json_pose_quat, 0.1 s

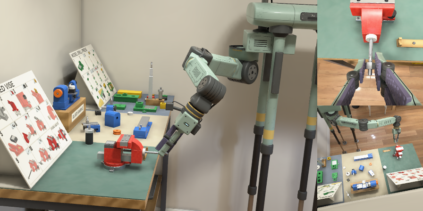R 511 657 871, 56 3 -83, 3 -100 -1, 17. Base. Camera 412 2022 1355, 9 -97 -24, -99 -10 4
{"arm": {"position": [0.511, 0.657, 0.871], "rotation": [0.009, -0.956, -0.015, -0.293], "gripper": 0.017}, "base": [0.000, 0.000, 0.000]}

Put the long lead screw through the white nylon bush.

{"arm": {"position": [0.515, 0.657, 0.872], "gripper": 0.000}}
